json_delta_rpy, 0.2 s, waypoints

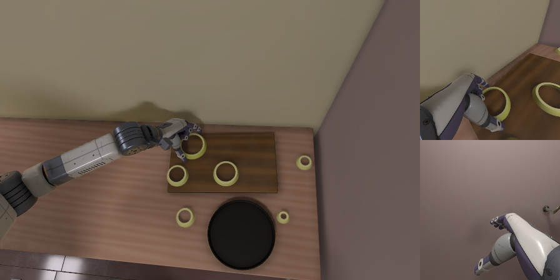R 499 -61 483, 45 89 -8, 89 -44 8, 96, tips 15 -12 123, 21 106 124, 4 106 125, -13 107 122, -28 104 102. L 260 714 30, 40 -8 -91, -18 -98 0, 63, tips 15 6 124, 15 -100 125, 6 -44 74, -10 -40 66, -21 -39 59. Camera 499 398 858, -20 37 -91, 96 26 -11

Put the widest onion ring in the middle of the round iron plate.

{"right": {"position": {"x": 0.2, "y": -0.1, "z": 0.0}, "rotation": {"roll": 0.0, "pitch": 0.0, "yaw": -0.2}}, "left": {"position": {"x": 0.0, "y": -0.1, "z": -0.2}, "grip": 0.57, "thumb": {"thumb_x": 0.0, "thumb_y": -6.0, "thumb_z": 0.0}, "index": {"index_x": 0.0, "index_y": 6.0, "index_z": 0.0}, "middle": {"middle_x": 0.0, "middle_y": 0.0, "middle_z": 0.1}, "ring": {"ring_x": 0.0, "ring_y": -0.4, "ring_z": -0.6}, "little": {"little_x": 0.2, "little_y": 0.0, "little_z": 0.1}}}
